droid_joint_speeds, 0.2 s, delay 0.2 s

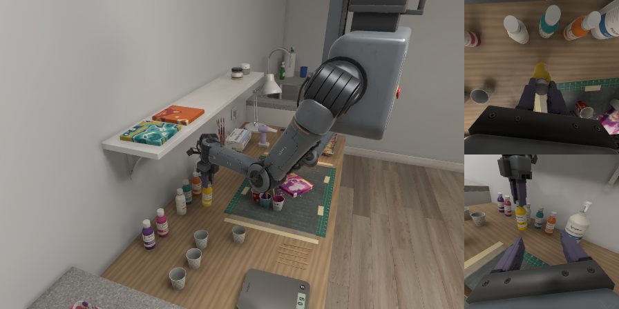R joints 11 44 -78 84 39 14 -156, 431 -155 151, 80 57 -17, 59 -73 35, 72. L joints 24 -5 -19 67 -33 -83 -134, 543 40 162, 12 -6 -99, -10 -99 5, 26. Torso joints 681. Base. Camera -100 968 888, 43 -77 -46, -87 -49 0

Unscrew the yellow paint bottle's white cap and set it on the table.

[0.00, 0.00, 0.00, 0.00, 0.00, 0.00, 0.00, 0.23, -0.20, -0.01, -0.41, 0.52, -0.08, 0.00, 0.12, 0.79, -0.001, 0.000, 0.000, 0.00]
